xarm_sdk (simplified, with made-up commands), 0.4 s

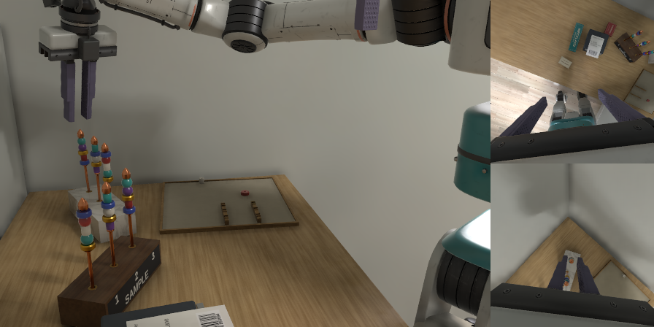R 409 -746 211, 2 -26 -97, -100 -7 0, 24. L 369 -51 403, 0 0 -100, 0 -100 0, 128. Base. Camera 770 158 416, -63 -71 -32, -75 66 0
right.set_servo_cartesian([409.3, -745.6, 211.0, -179.8, -15.0, -86.2])
right.set_gripper_position(159)
left.set_servo_cartesian([369.5, -51.1, 403.3, 179.9, 0.0, 0.1])
left.set_gripper_position(850)
base.move(0.0, 0.0, 0.0)

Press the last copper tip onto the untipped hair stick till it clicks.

right.set_servo_cartesian([410.0, -745.6, 189.1, -179.8, -15.0, -86.2])
